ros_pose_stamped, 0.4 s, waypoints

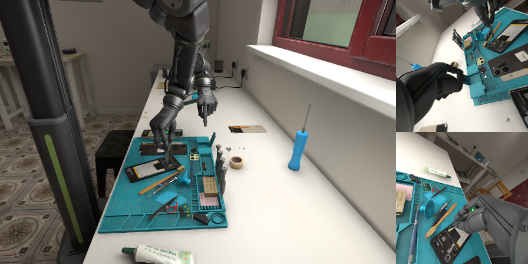R 259 -292 842, 1 -13 -99, -78 -62 7, 1, tips 13 32 104, 21 45 106, 5 47 104, -9 36 47, -18 35 43. L 421 -119 842, -6 0 -100, -13 99 1, 0, tips 28 -65 79, 24 -89 104, 5 -33 54, -8 -32 49, -18 -31 46. Base. Camera 189 -866 1180, 24 86 -45, 96 -26 2
right_pose: {position: {x: 0.2586, y: -0.2916, z: 0.8416}, orientation: {x: 0.901, y: -0.430, z: 0.033, w: 0.055}}
right_gripper: {position: 0.0011}
right_thumb: {thumb_x: 0.0127, thumb_y: 0.0322, thumb_z: 0.1043}
right_index: {index_x: 0.0208, index_y: 0.0448, index_z: 0.1059}
right_middle: {middle_x: 0.0053, middle_y: 0.0470, middle_z: 0.1044}
right_ring: {ring_x: -0.0089, ring_y: 0.0361, ring_z: 0.0470}
right_little: {little_x: -0.0184, little_y: 0.0349, little_z: 0.0431}
left_pose: {position: {x: 0.4208, y: -0.1194, z: 0.8422}, orientation: {x: 0.063, y: -0.998, z: -0.003, w: 0.028}}
left_gripper: {position: 0.0000}
left_thumb: {thumb_x: 0.0277, thumb_y: -0.0652, thumb_z: 0.0791}
left_index: {index_x: 0.0236, index_y: -0.0892, index_z: 0.1042}
left_middle: {middle_x: 0.0046, middle_y: -0.0334, middle_z: 0.0537}
left_ring: {ring_x: -0.0079, ring_y: -0.0317, ring_z: 0.0494}
left_little: {little_x: -0.0182, little_y: -0.0313, little_z: 0.0462}
base: {forward: 0.0000, left: 0.0000, turn_left: 0.000}

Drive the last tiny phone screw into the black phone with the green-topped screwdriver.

right_pose: {position: {x: 0.2593, y: -0.2916, z: 0.8371}, orientation: {x: 0.878, y: -0.475, z: 0.029, w: 0.057}}
right_gripper: {position: 0.0000}
right_thumb: {thumb_x: 0.0134, thumb_y: 0.0404, thumb_z: 0.1015}
right_index: {index_x: 0.0195, index_y: 0.0406, index_z: 0.1045}
right_middle: {middle_x: 0.0051, middle_y: 0.0426, middle_z: 0.1023}
right_ring: {ring_x: -0.0091, ring_y: 0.0362, ring_z: 0.0467}
right_little: {little_x: -0.0180, little_y: 0.0349, little_z: 0.0432}
left_pose: {position: {x: 0.4209, y: -0.1194, z: 0.8421}, orientation: {x: 0.063, y: -0.998, z: -0.003, w: 0.028}}
left_thumb: {thumb_x: 0.0277, thumb_y: -0.0653, thumb_z: 0.0789}
left_index: {index_x: 0.0240, index_y: -0.0923, index_z: 0.1023}
left_middle: {middle_x: 0.0046, middle_y: -0.0334, middle_z: 0.0536}
left_ring: {ring_x: -0.0079, ring_y: -0.0318, ring_z: 0.0493}
left_little: {little_x: -0.0181, little_y: -0.0313, little_z: 0.0461}
